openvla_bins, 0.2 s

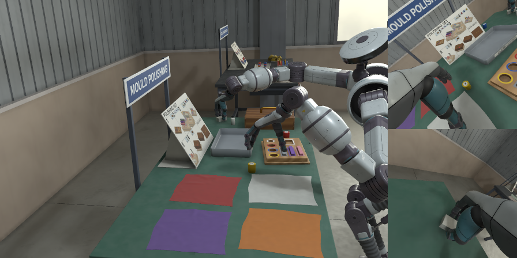R 178 -79 2440, 6 95 32, -47 -25 85, 29, tips 22 35 153, 30 85 154, 5 85 154. L 304 73 1594, 6 95 31, 91 8 -41, 119, tips 21 14 152, 30 -130 154, 6 -130 154. Base. Camera 733, -6 -95 -31

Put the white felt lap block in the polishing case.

127 115 124 128 128 128 31 128 128 128 128 128 128 128 128 128 128 128 128 128 128 128 255 128 128 128 128 128 128 128 128 128 128 128 128
